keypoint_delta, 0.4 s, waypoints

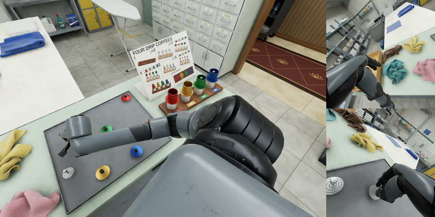R -393 605 295, -4 100 1, -90 -4 44, 3, tips 17 37 123, 24 58 125, 6 54 124, -13 41 58. L -586 295 -209, 1 100 0, 89 -1 -46, 96, tips 17 13 122, 29 -106 123, 6 -107 125, -18 -107 121. Base. Head -52 50. Camera 659, 0 77 64, 100 0 0

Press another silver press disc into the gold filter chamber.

R547465527495500502505500501t502509497i499492497m500498499r500501499 L500500500 B500500500
